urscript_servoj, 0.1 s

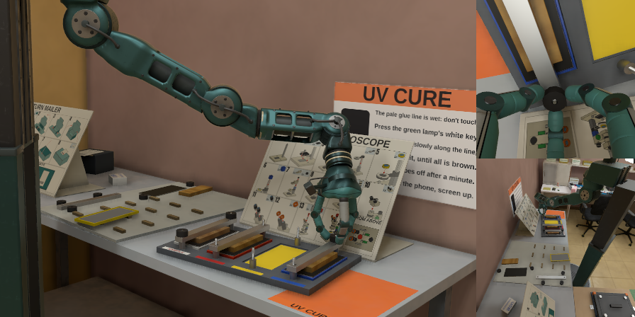R joints 6 54 33 -40 -84 -92, 632 -129 61, 0 1 -100, 2 100 1, 25, tips 0 -24 152, 19 11 153, -15 9 151. Torso joints 682. Base. Camera 237 -1385 467, 13 98 -18, 99 -13 2
servoj([0.1094, 0.9396, 0.5695, -0.6921, -1.4630, -1.6002])
rq_move(211)
set_thumb([0.000, -0.024, 0.152])
set_index([0.019, 0.011, 0.153])
set_middle([-0.015, 0.009, 0.151])
set_torso([0.682])
set_base([0.000, 0.000, 0.0000])

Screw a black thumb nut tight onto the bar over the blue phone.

servoj([0.1088, 0.9163, 0.6157, -0.6985, -1.4603, -1.6421])
rq_move(207)
set_thumb([0.000, -0.026, 0.152])
set_index([0.021, 0.012, 0.152])
set_base([0.000, 0.000, 0.0005])
